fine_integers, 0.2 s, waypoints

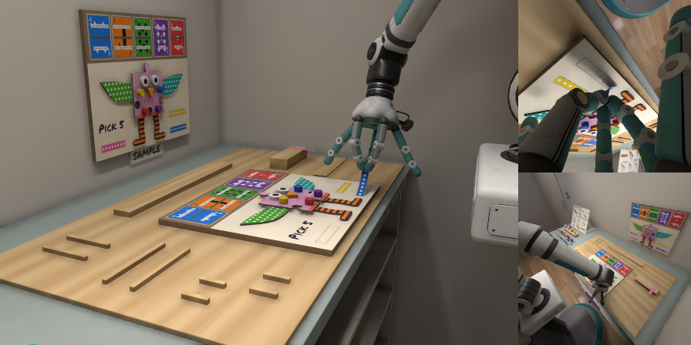R 381 -143 76, 3 41 -91, 2 91 41, 1, tips 0 -6 146, 101 -33 139, 6 7 147, -7 8 146, -97 -32 141. Base. Camera 174 867 336, 40 -88 -27, -91 -42 0
38115,-14321,7592,395,30446,6533,121,0,-614,14607,10074,-3298,13931,594,692,14724,-702,788,14591,-9744,-3159,14070,0,0,0

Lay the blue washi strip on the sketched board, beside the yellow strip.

38180,-15391,5983,353,30584,5529,0,0,-316,14428,10602,-3474,13483,268,323,14449,-486,662,14468,-10096,-3261,13825,-6,-74,-1
